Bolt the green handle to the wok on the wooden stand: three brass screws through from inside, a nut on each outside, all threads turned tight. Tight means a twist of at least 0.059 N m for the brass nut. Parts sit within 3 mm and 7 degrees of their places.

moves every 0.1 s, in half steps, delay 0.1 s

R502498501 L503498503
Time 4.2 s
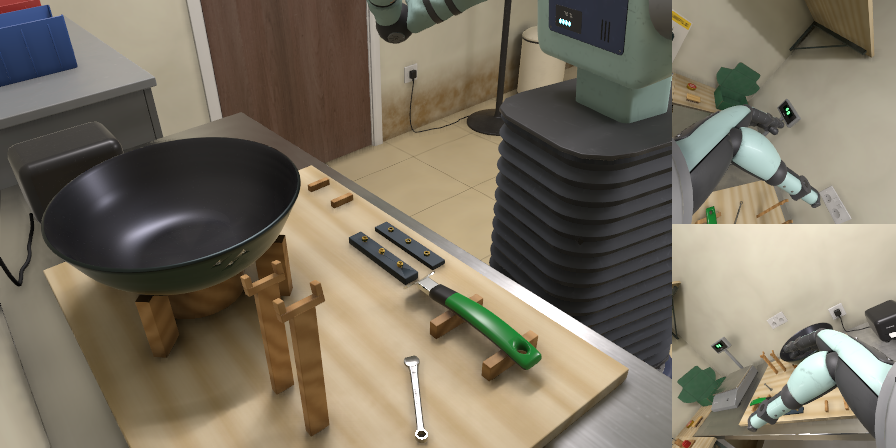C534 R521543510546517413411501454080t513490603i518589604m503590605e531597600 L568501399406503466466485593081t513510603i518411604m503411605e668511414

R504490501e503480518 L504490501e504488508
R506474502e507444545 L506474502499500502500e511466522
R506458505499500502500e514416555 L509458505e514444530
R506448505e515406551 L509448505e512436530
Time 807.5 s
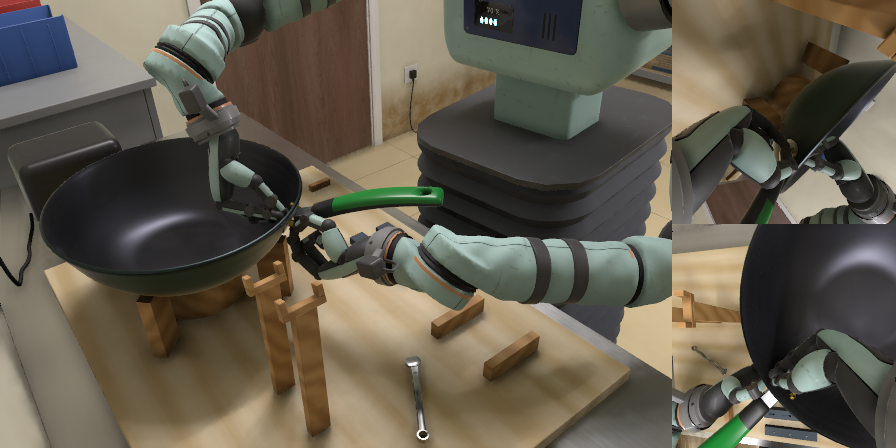C534 R476595400583546468449586492000t511536604i518539605m503539605e459559491 L480598400431454556542412480000t515467589i516455591m505463555e595603381

L503496502505502496500t500507502m500500506
L503496502531510486500t500505501m500500504
L503498502561520473500m500500503
L503496500573526468500t500501500
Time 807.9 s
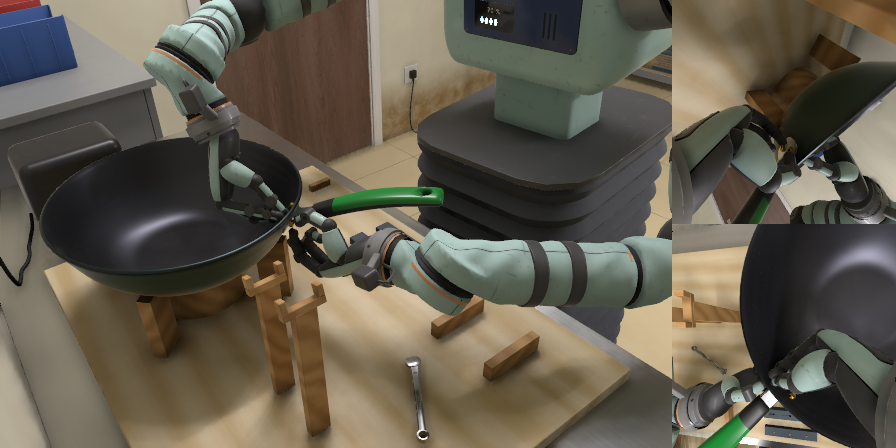C534 R476595400583546468449586492000t511536604i518539605m503539605e459559491 L481598400430451552534413463006t515473590i515448591m505463561e594602380

L503494500574528466500
L503496500571528463500
L504496501565528464500
L503494502540518478500
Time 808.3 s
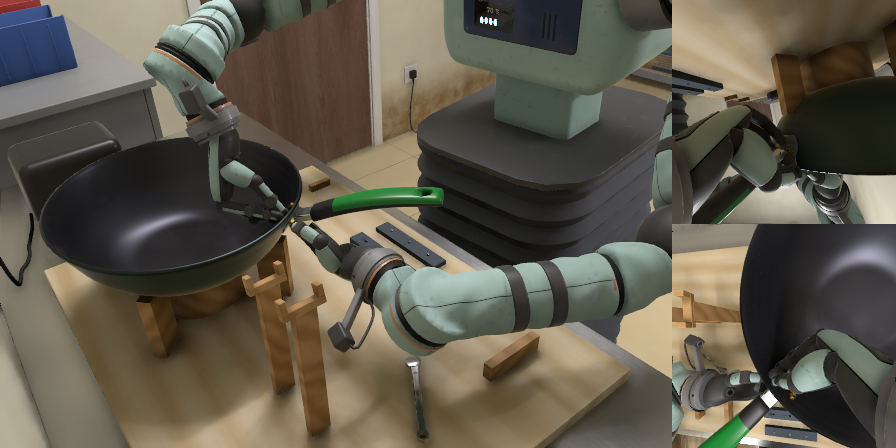C534 R476595400583546468449586492000t511536604i518539605m503539605e459559491 L480598399425445538500443418006t515474590i515448591m506463563e587600379

hold
hold
L503498500
hold
Lt500497500i500502500
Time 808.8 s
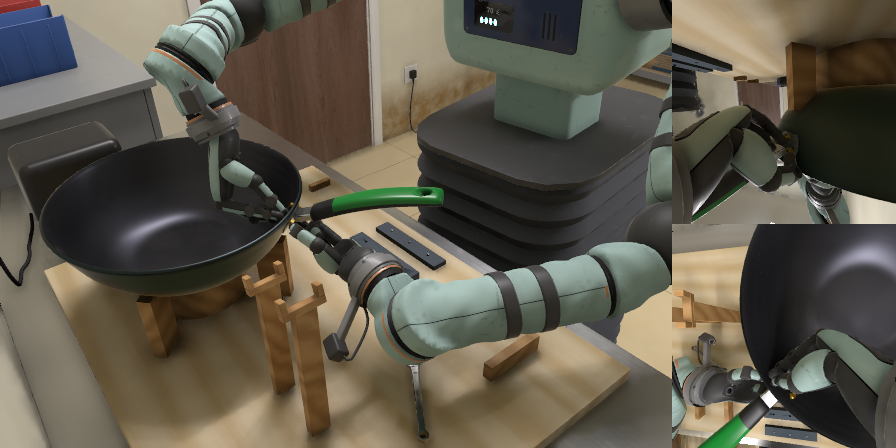C534 R476595400583546468449586492000t511536604i518539605m503539605e459559491 L480597399424446536492453412006t515474591i515448591m506463563e584598379

L503498502t500495500i500505500e496506509
Lt500495500e495508514
Li501505500
Lt500502500i500505500
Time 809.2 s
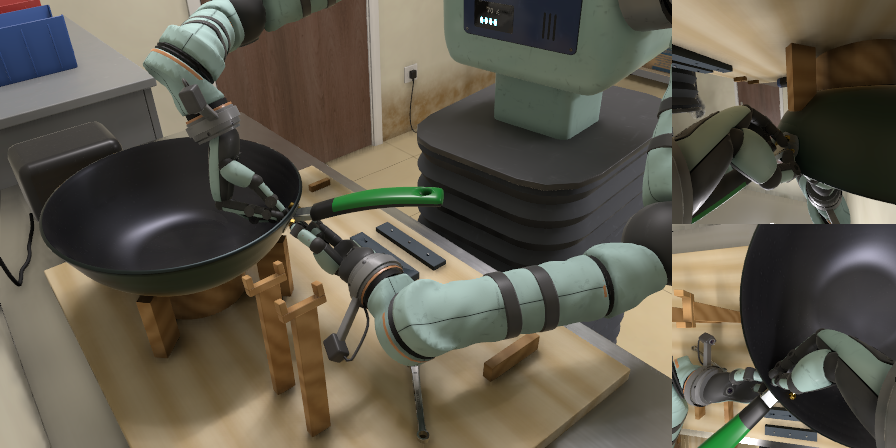C534 R476595400583546468449586492000t511536604i518539605m503539605e459559491 L480598399424446536492453412000t514470591i515452592m506463563e584600381

Li500505500
L502496501496498502500t500501500i500501500
L502498501471486518500t501496498i501502498m500500499e508510509
L502498501444476533500t501494497i501503497m500500497
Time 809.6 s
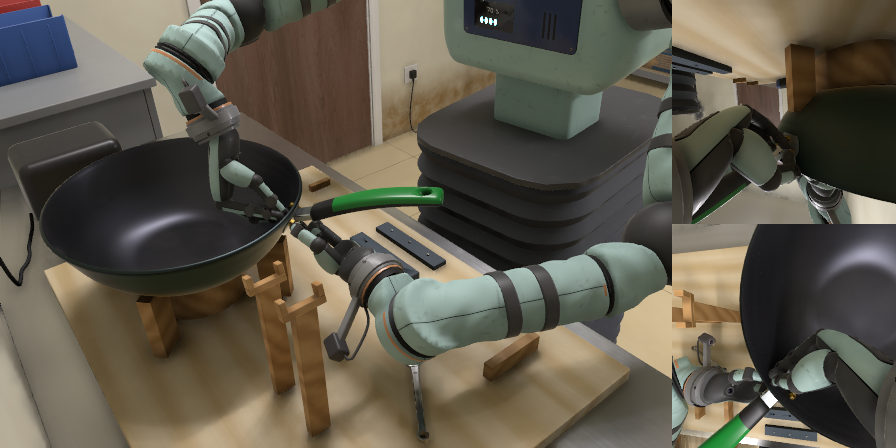C534 R476595400583546468449586492000t511536604i518539605m503539605e459559491 L480598400425445538499444417000t515472591i516455592m506463563e585601382

L503498500432472536500t501492497i501505497
L501500498428472535500i501506497m500500497
L501500498426474534500t501492497m500500497e524516511
L500498500430476532500i501504498
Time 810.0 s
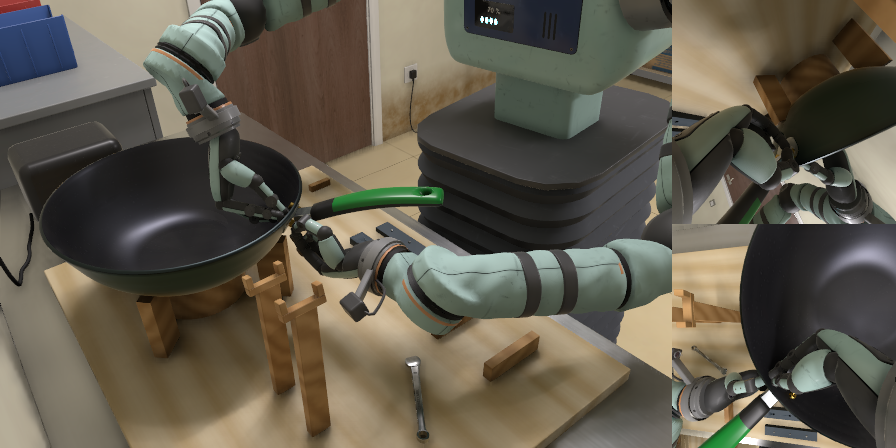C534 R476595400583546468449586492000t510536604i518539604m503539605e459559491 L480598400430449550529416454000t515467589i517458590m506463559e591603382

L502496501457484520500t500495498i500504498m500500497
Lt500494497i500505497
Lt501493497i501506497m500500497
L502496501500500500500t501495498i501504498
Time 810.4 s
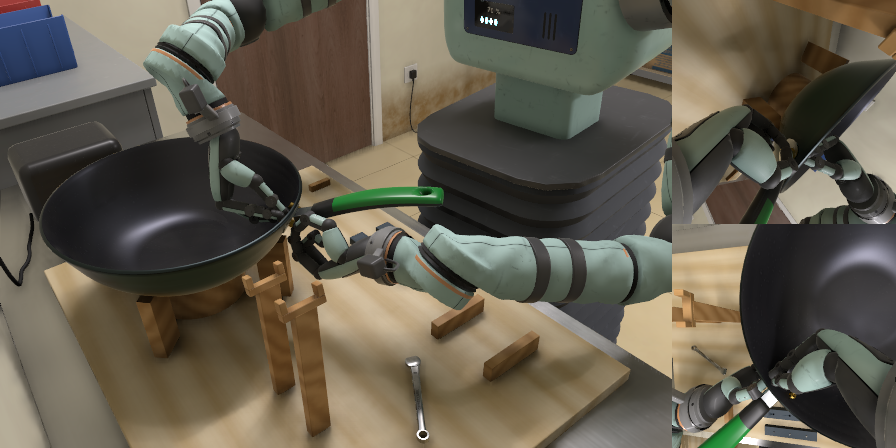C534 R476595400583546468449586492000t510536604i518539604m503539605e459559491 L480598400431454556542412480000t515467589i516458590m506463556e594605384

L502496501t500498499i500502499m500500498
hold
Lt500499500i500499500m500500501
L502496501t500504501i499494501m500500504
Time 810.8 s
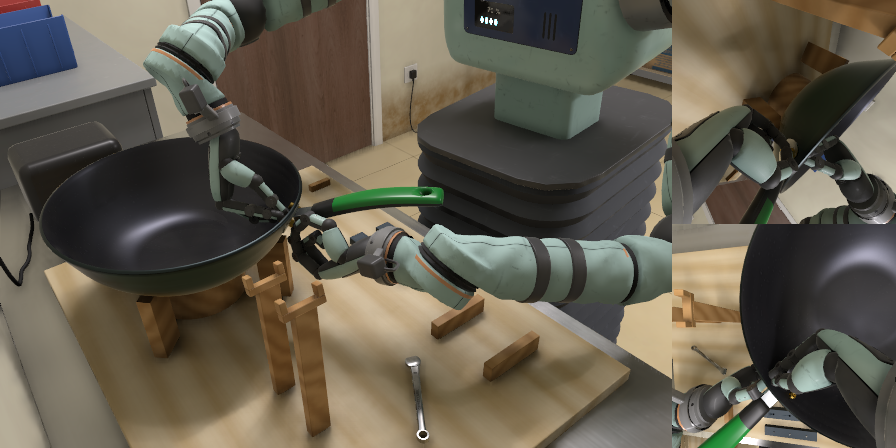C534 R476595400583546468449586492000t510536604i518539604m503539605e459559491 L480598400431454556542412480000t515467589i516458590m506463554e594605384

Lt500507501i499490501m500502505
L502496501505502496500t500507501i499491501m500500506
L502496501534512486500t500506501
L503496500561520473500t500503501m499499503
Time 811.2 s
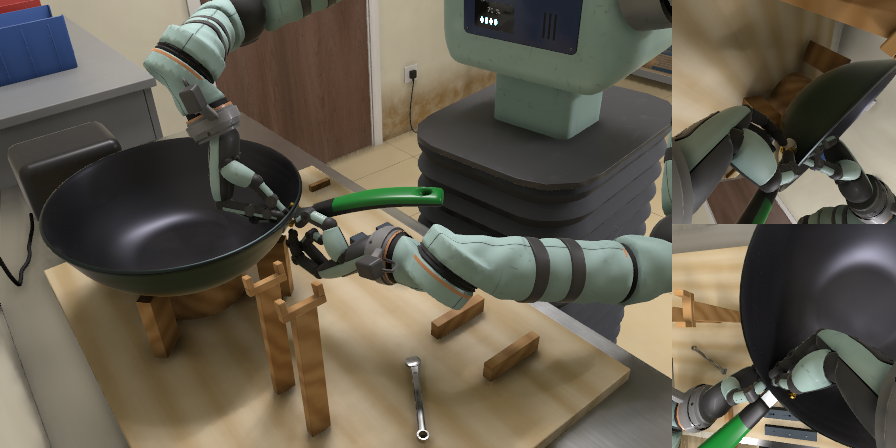C534 R476595400583546468449586492000t510536604i518539604m503540605e459559491 L480598400431453555539412475004t515472590i515449591m506464560e594605384

L503496500570526468500t500501500
L504496501572528465500m500500501
L504494501572528462500
L503494500565526464500
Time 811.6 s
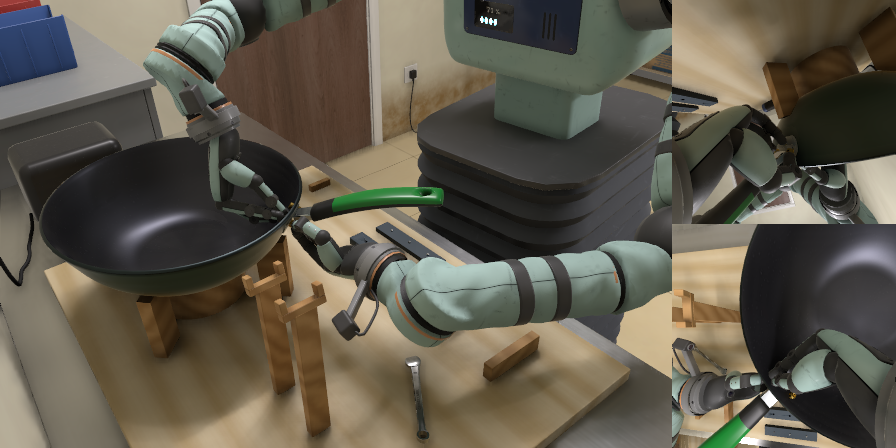C534 R476595400583546468449586492000t510536604i518539604m503540605e459559491 L480598400426446539504438422007t515474590i515447591m505463562e587601381

L503494500540518480500
hold
L502498501501500498500
hold
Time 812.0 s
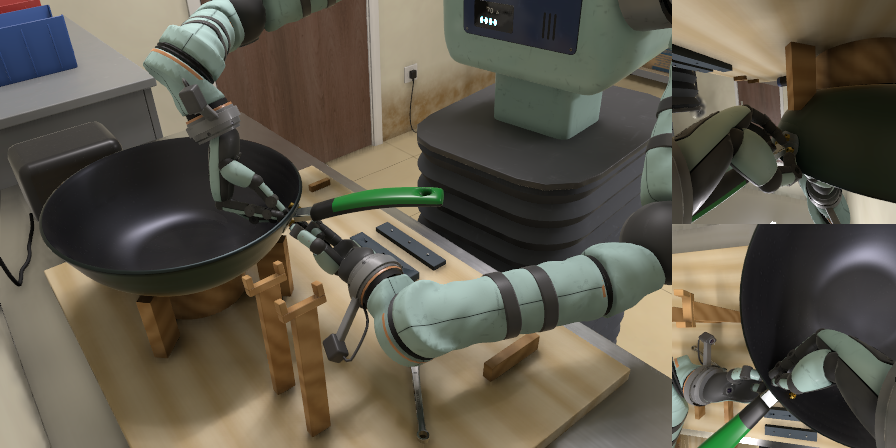C534 R476595400583546468449586492000t510536604i518539604m503540605e459559491 L480597399424446535492453412007t515474590i515447591m505463562e584600381

L503496500
L503496500499500502500t500498500i500502500
Lt500495500i500504500
L503498502i500504500
Li500505500
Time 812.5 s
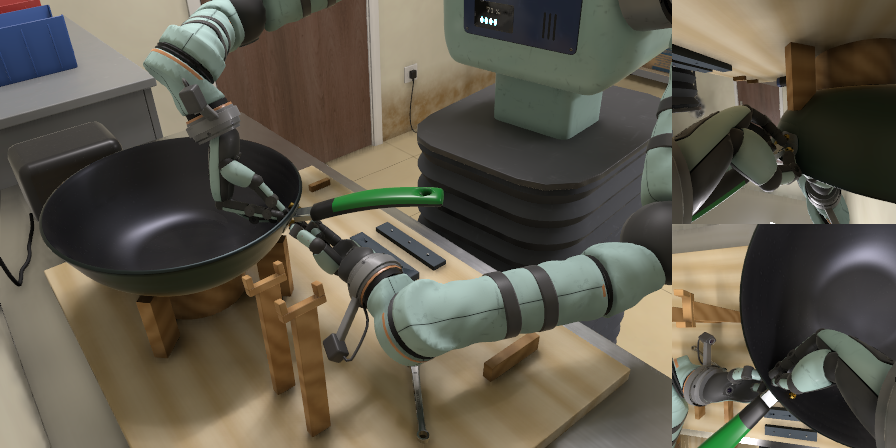C534 R476595400583546468449586492000t510536604i518539604m503540605e459559491 L480597399424446535493453412002t515471590i515450591m506463562e584600381

Lt500500501i501505500
Lt500503500
L502496501495498504500i501505500
L502498501469488517500t500499499i500501500
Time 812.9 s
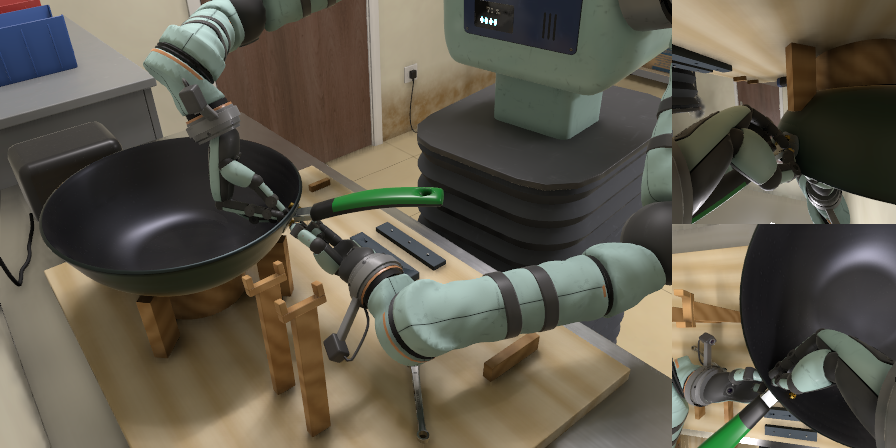C534 R476595400583546468449586492000t511536604i518539604m503540605e459559491 L480598400424446536494451413001t515472591i516455591m506463562e584600381

L502498501444476530500t500495498i500502498m500500499
L501498498432472536500i500502498m500500498e528516509
L501498498428472538500t501494498i501503498m500500497
L500498500428472535500i501504498
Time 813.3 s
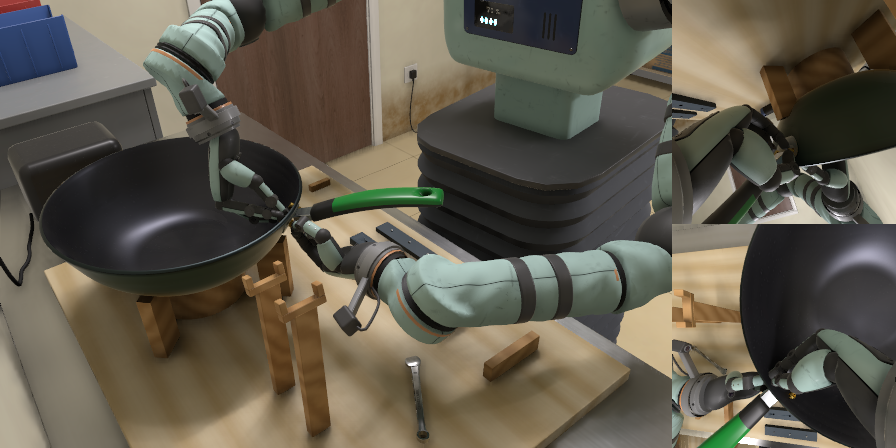C534 R476595400583546468449586492000t511536604i518539604m503540605e459559491 L480598400430447548525419447000t515470590i516456590m506463560e590603383

L502498501431476531500i500502500m500500497
L503498500457486517500i500501500
L502496501485494506500t500497499i500502499
L502496501t500496499i500503499m500500499
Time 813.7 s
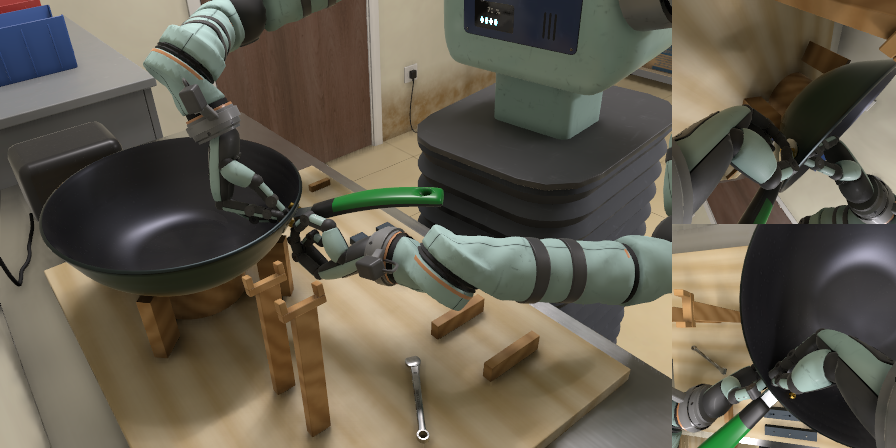C534 R476595400583546468449586492000t511536604i518539604m503540605e459559491 L480598400431455556542411480000t515467589i516457590m506463558e594605383

Li500504499m500500498
Li501504499
Lt500499499i500500499m500500501
Lt500503500i499494500m500500504
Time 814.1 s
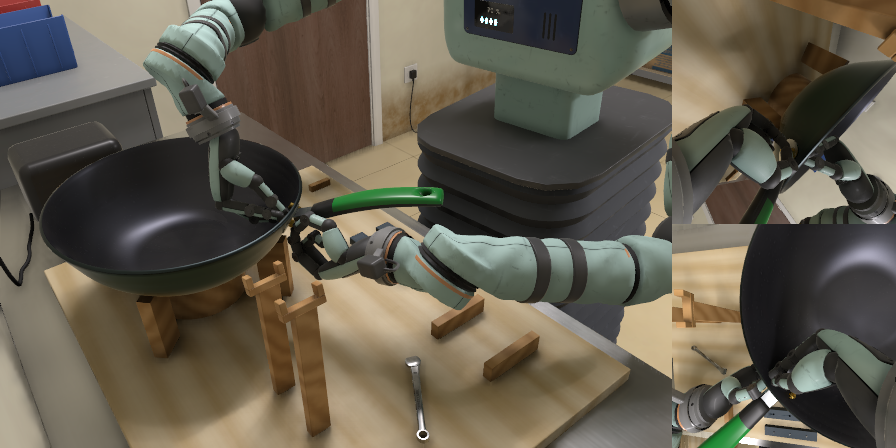C534 R476595400583546468449586492000t511536604i518539604m503540605e459559491 L480598400431455556542411480000t515467589i516458590m506463556e594605383

L502494501t500507501i499490501m500500505
L502496501504502498500i499491502m500500502
L502496501533512487500t500506502m500500502
L503498502561522473500m500500502
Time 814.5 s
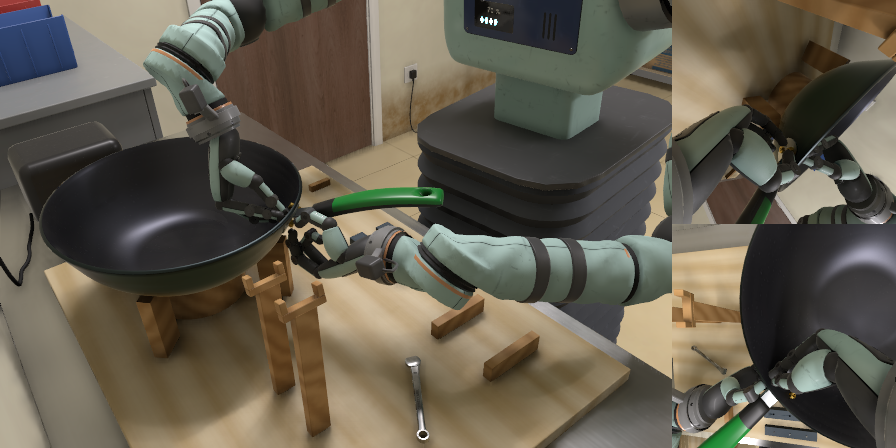C534 R476595400583546468449586492000t511536604i518539604m503540605e459559491 L480598400431453555540412475004t515472590i515449591m506463560e594604383

L504496501571526466500t500501500
L504496501572526465500
L503496500571528463500
L503494500565528464500
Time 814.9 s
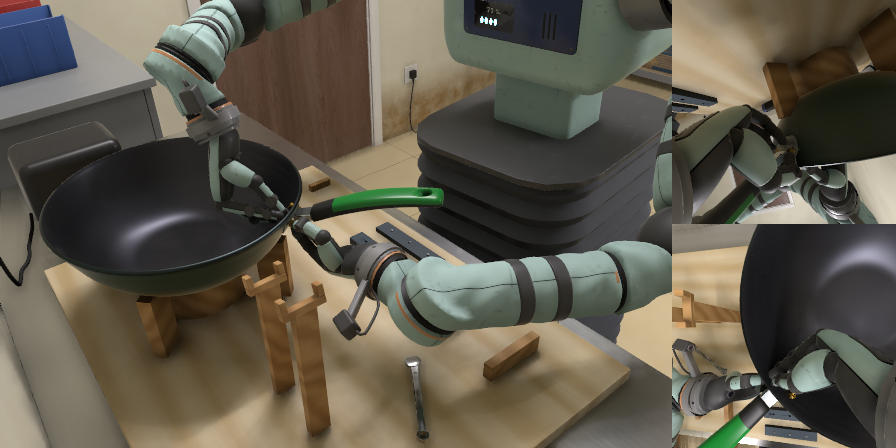C534 R476595400583546468449586492000t511536604i518539604m503540605e459559491 L480598400427445541509433426006t515474590i515448592m506463562e589602381

L502494501540518478500
hold
hold
hold
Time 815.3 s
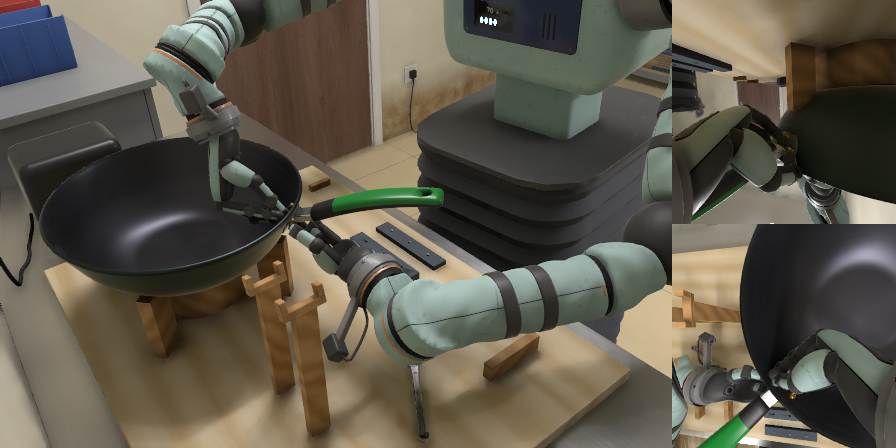C534 R476595400583546468449586492000t511536604i518539604m503540605e459559491 L480597399424446536492453412006t515474590i515448592m506463562e584599381

L504498501500500500500t500495500i500505500
hold
L503498502i500505500
Lt500497500i501505500
Lt500502500i501505500
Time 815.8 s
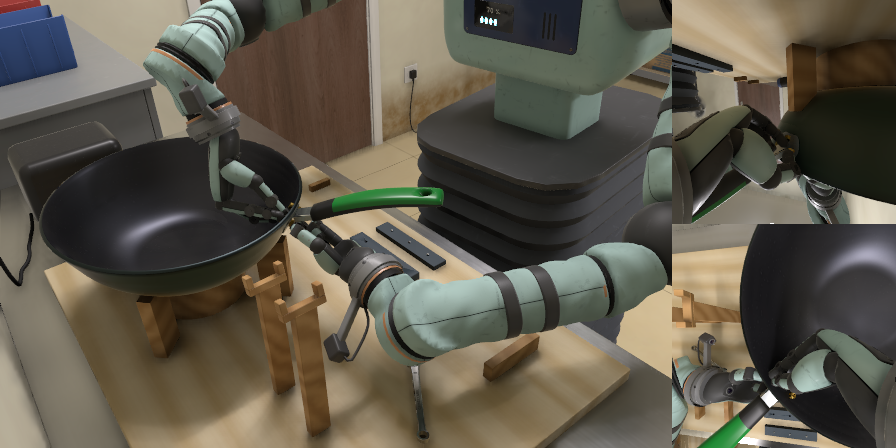C534 R476595400583546468449586492000t511536604i518539604m503540605e459559491 L480598399423446536492453412000t514471591i515452592m506463562e584600381

L502496501495498504500i501505499
L500496503471486518500t500498498i500501498
L500498500444476533500t500496498i500502498m500500498e521514509
L501498498431472538500t500494498i500503498
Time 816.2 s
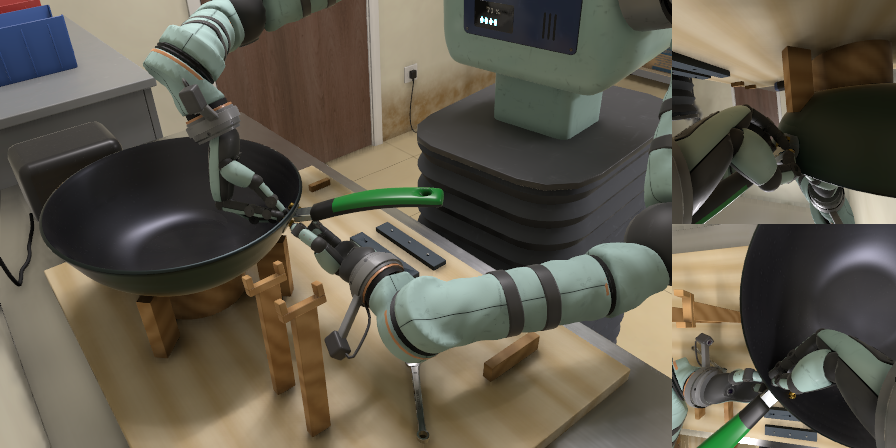C534 R476595400583546468449586492000t511536604i518539604m503540605e459559491 L480598400425445537499444417000t514472591i516456591m506463562e586600381

L501498498428472535500t501495498m500500497
L500498500426474534500t501494498i501504498m500500497
L502498501431476531500t500497499i500502500
L502496501458484518500t500497500i500502500
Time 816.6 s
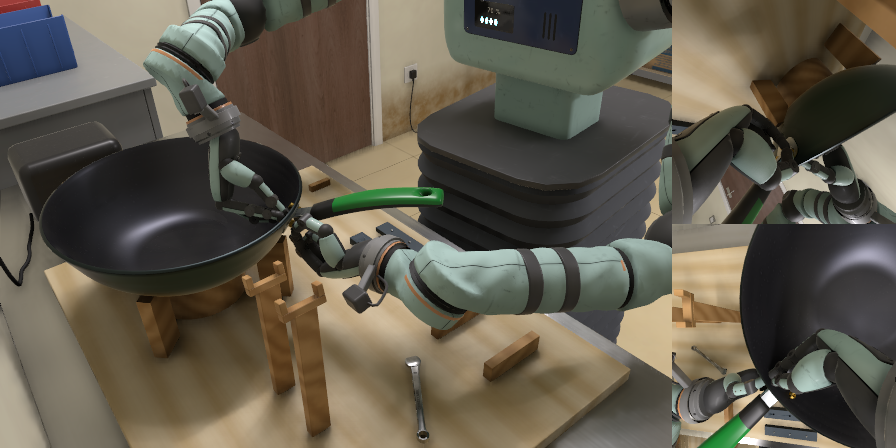C534 R476595400583546468449586492000t511536604i518539604m503540605e459559491 L480598400431450552533414461000t515468589i516458590m506463559e592603382

L502496501485494506500t500497499m500500499
Lt501496499i501503499m500500498
Lt501495498i501505498
Lt501494498m500500498
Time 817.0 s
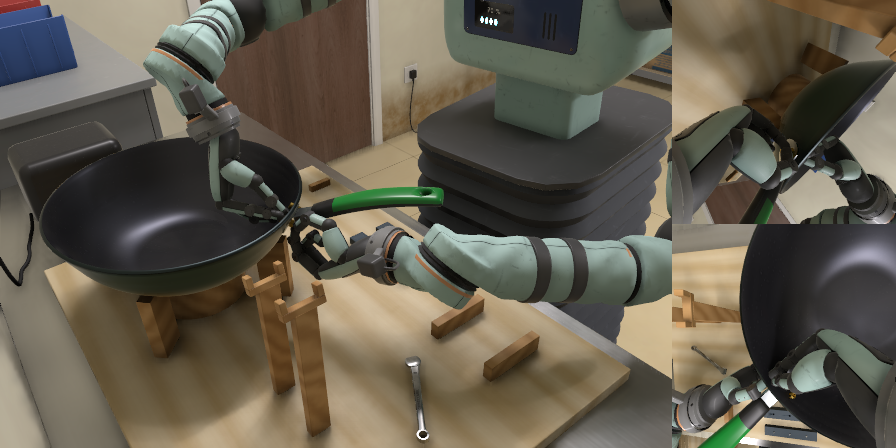C534 R476595400583546468449586492000t511536604i518539604m503540605e459559491 L480598400431455556542411481000t515467589i516458590m506463557e594604382

Lt501494497i501506497
Lt501495498i500504498
Lt501500499i500498499m500500502
Lt500505501i499492501m500502504
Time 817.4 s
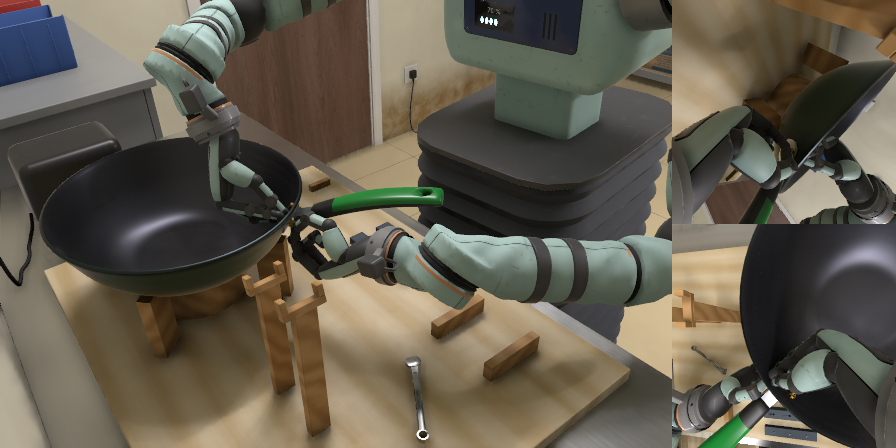C534 R476595400583546468449586492000t511536604i518539604m503540605e459559491 L480598400431455556542411481000t514467590i516458590m506463555e594604383

L502496501t500507501i499490501m499500506
L503496502518506493500e490500503
L503496502549516479500t500505501
L502496501569524469500m500500502
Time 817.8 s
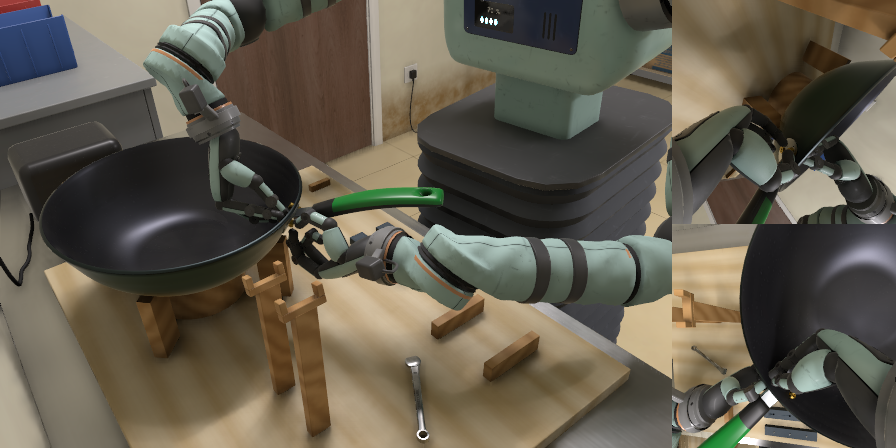C534 R476595400583546468449586492000t511536604i518539604m503540605e459559491 L480598400431452554537412469004t515472590i515449591m505464561e593604382

L503496500574528466500t500501500m500500501
L504496501572528465500
L503494500569528462500
L503494500553524470500
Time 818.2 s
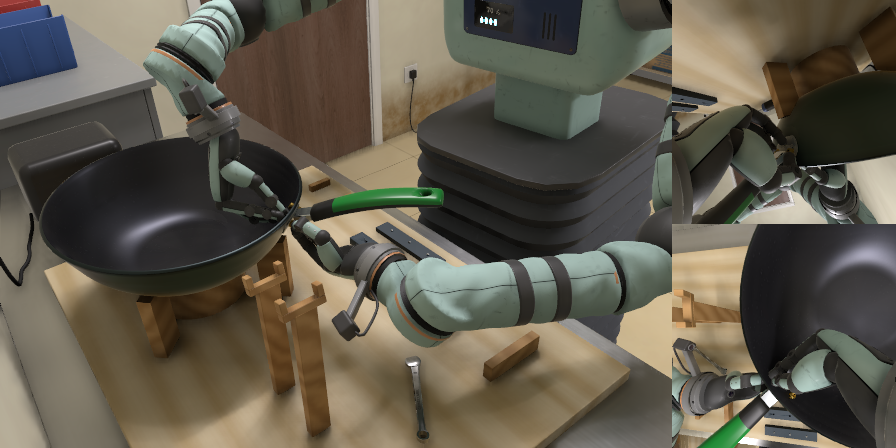C534 R476595400583546468449586492000t511536604i518539604m503540605e459559491 L480598400427445541509433426006t515474590i515448591m505464562e588601381

L503496500525512487500
hold
hold
L503496502t500497500i500502500
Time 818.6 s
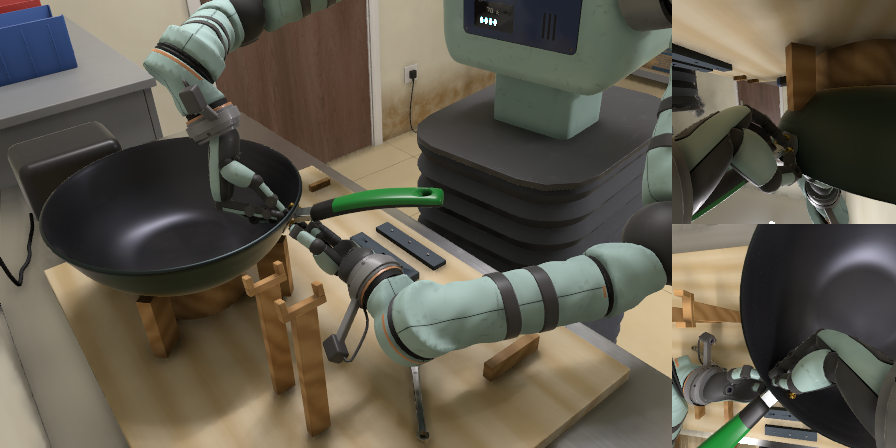C534 R476595400583546468449586492000t511536604i518539604m503540605e459559491 L480597399424446535492453412006t515474590i515448591m505464562e584599381

L502498504t500495500i500504500
L503498502t500495500i500504500
Li500505500
Lt500502500i500505501
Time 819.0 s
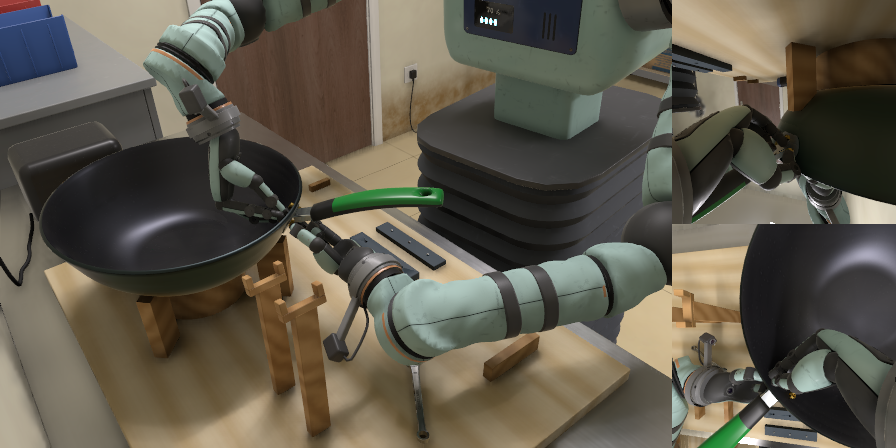C534 R476595400583546468449586492000t511536604i518539604m503540605e459559491 L480598400424446535492453412001t515471591i515451591m505464562e584600381

L502496501495498504500
L502496501469486517500i501505499
L500496500443476532500t500497499i500502499
L502498501431472538500t501493497i501504497m500500498e526516509
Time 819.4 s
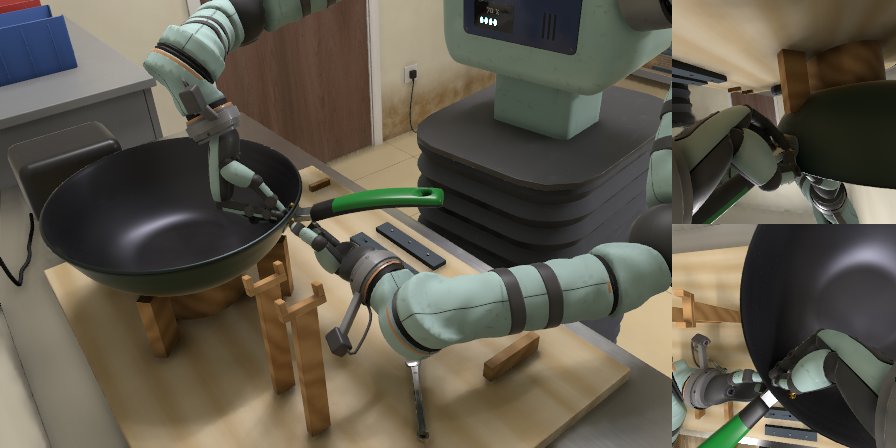C534 R476595400583546468449586492000t511536604i518539604m503540605e459559491 L480598400426445539503439421001t514473591i516455592m505464562e586600381

L501498498429472537500t501490496i501506496m500500497
L501498498426474534500t501489495i501508495
L501498498431476531500i502508495m500500497
L500496500458484518500
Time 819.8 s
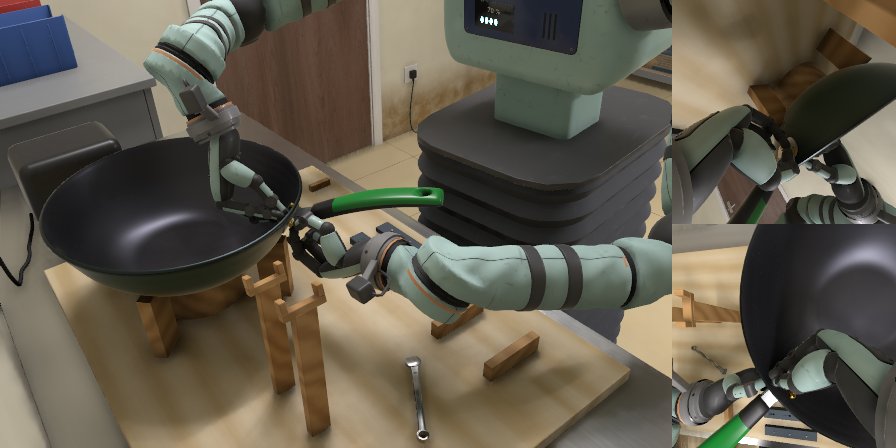C534 R476595400583546468449586492000t510537604i518539604m503539605e459559491 L480598400431452554536412468000t515466589i519457590m505463559e592603382

L502496501t501494497i498505497m500500497
L503498502499500502500i500506497
Lm500500497
Lt502493497
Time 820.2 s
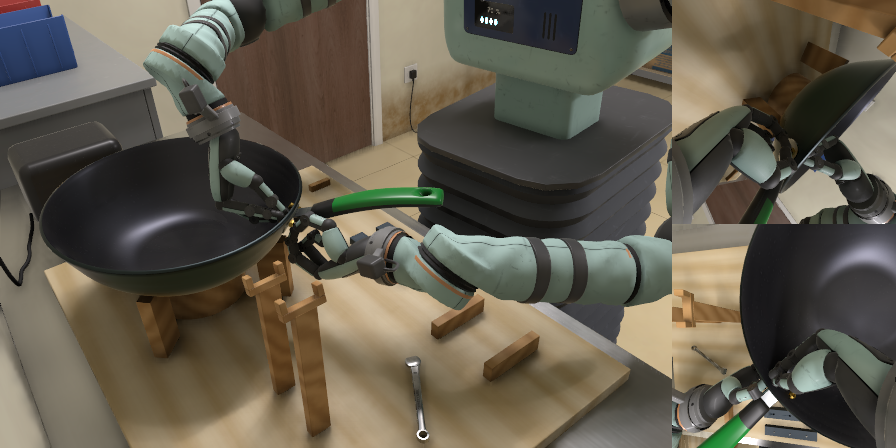C534 R476595400583546468449586492000t510537604i518539604m503539605e459559491 L480598400431454556542412480000t514466589i517458590m505463556e594604383

L502496501t502493497i500507496m500500498
Lm500499498
Lt502497499i500503498m500500498
Lt501500500i499500500m500499498
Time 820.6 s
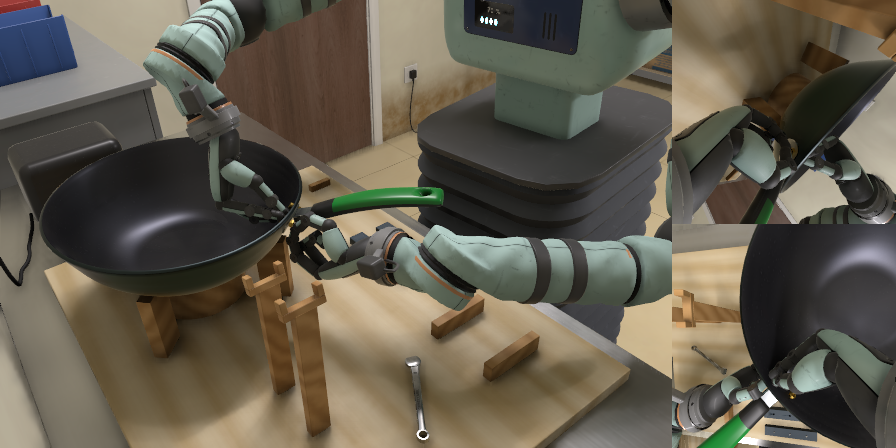C534 R476595400583546468449586492000t510537604i518539604m503539605e459559491 L480598400431454556542412480000t514466589i517458590m505463554e594604383

R502496501 L502496501m500500501
Lt501501500m500500502
Lm500500503
Lm500500503
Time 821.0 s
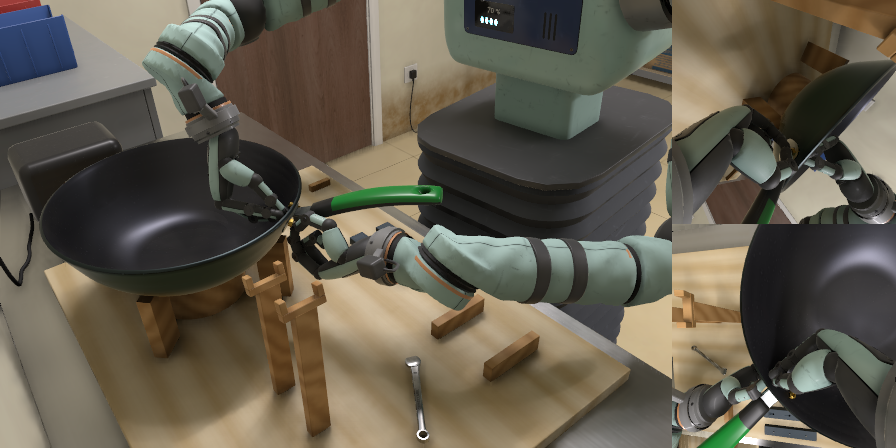C534 R476594400583546468449586492000t510537604i518539604m503539605e459558491 L480598400431454556542412480000t514467589i516457591m505463554e594604383

Lt500499500
R504500501
R507500500 Lt500501500i500498500m500500502
R508502499 L500496503t500504501i499493501
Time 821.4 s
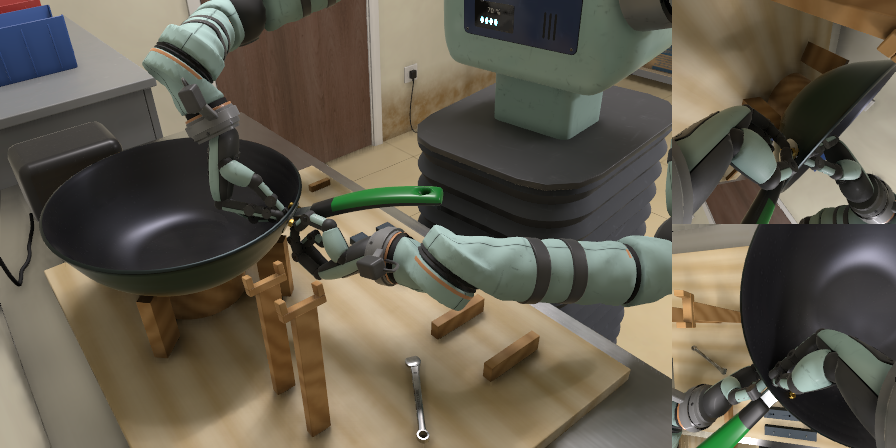C534 R476595400583546468449586492000t510537604i518539604m503539605e459558491 L480598400431454556542412480000t514467589i516457591m505463556e594604383

Lt501506501i499491501m500500502
L502496501504502498500t501506501i499492501m500500502
L502496501531510486500t500506501m500500502
L502496501561520473500m500500502
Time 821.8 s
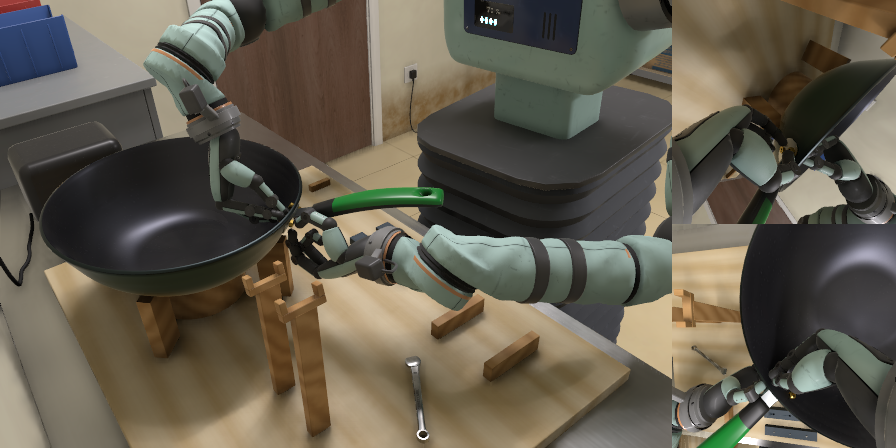C534 R476595400583546468449586492000t510537604i518539604m503539605e459559491 L480598400431452554537412469005t515473590i515448592m505463559e593603382

L504496501573526467500t500501500m500500502
L504496501572528465500m500500502
L503496500571528463500t500499500
L503494500565528464500m500500501
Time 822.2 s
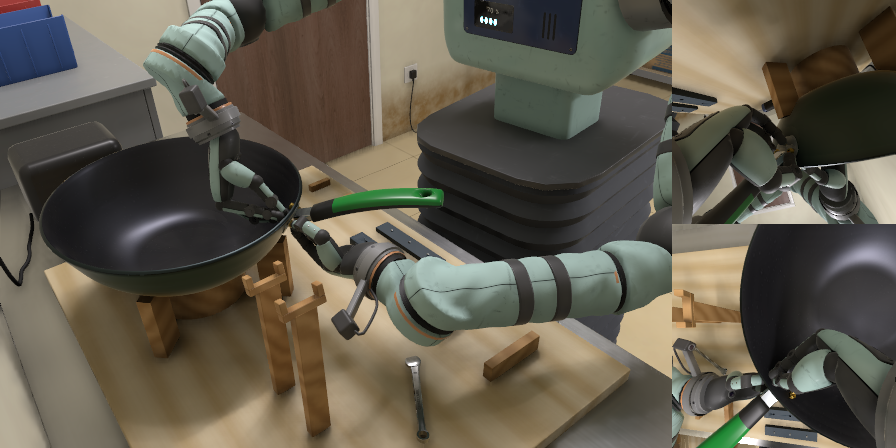C534 R476595400583546468449586492000t510537604i518539604m503539605e459559491 L480598400427445541509433426007t515475590i515447592m505463561e588601381

L503494500540518478500m500500501
hold
hold
L503498502t500498500i500502500
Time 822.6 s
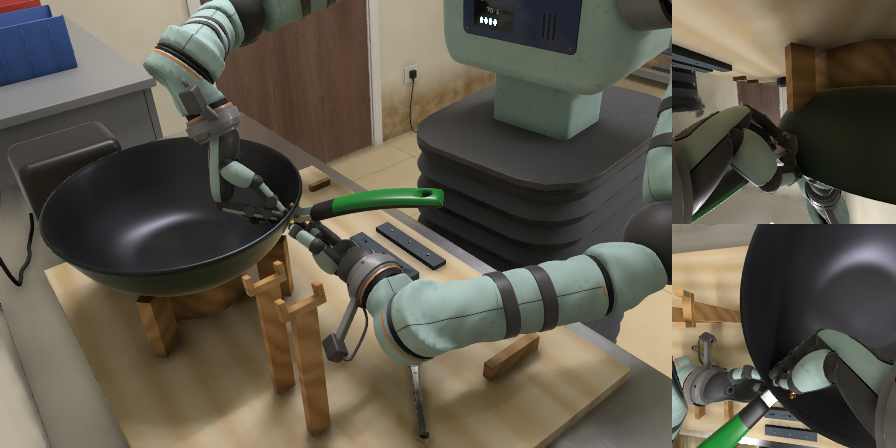C534 R476595400583546468449586492000t510537604i518539604m503539605e459559491 L480598399424446536492453412006t515474590i515447591m505463562e584599380

Lt500496500i500505500
hold
Lt500501500i500505500
Lt500502500i500505500
